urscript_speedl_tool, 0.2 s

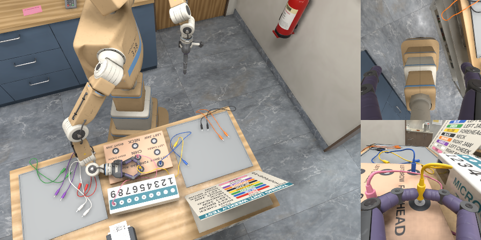R -154 1264 405, 98 17 10, 11 -5 -99, 5, tips 0 -11 130, 0 10 130. L 60 1044 932, 0 100 0, -1 0 -100, 126, tips 0 75 146, 0 -74 147. Base. Camera 1310, 3 88 48, 100 -3 0

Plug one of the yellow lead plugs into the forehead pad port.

speedl(in_tool([-0.003, -0.001, 0.003, 0.00, 0.00, 0.00]), a=5) # right
rq_move(255) # right
set_thumb([0.000, 0.021, -0.011]) # right
set_index([0.000, -0.025, -0.020]) # right
speedl(in_tool([0.000, 0.000, 0.000, 0.00, 0.00, 0.00]), a=5) # left
rq_move(0) # left
set_thumb([0.000, 0.000, 0.000]) # left
set_index([0.000, 0.000, 0.000]) # left
set_base([0.000, 0.000, 0.00])
